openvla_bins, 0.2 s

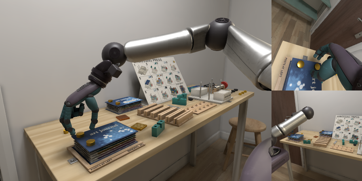R -158 110 510, 3 98 21, -93 10 -36, 40, tips 14 19 123, 24 74 126, 6 74 126, -10 40 66, -22 39 59. Base. Camera 298, -3 -98 -21

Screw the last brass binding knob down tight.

124 129 135 127 100 122 103 129 128 128 128 128 128 128 128 128 128 128 128 128 128 128 128 128 128
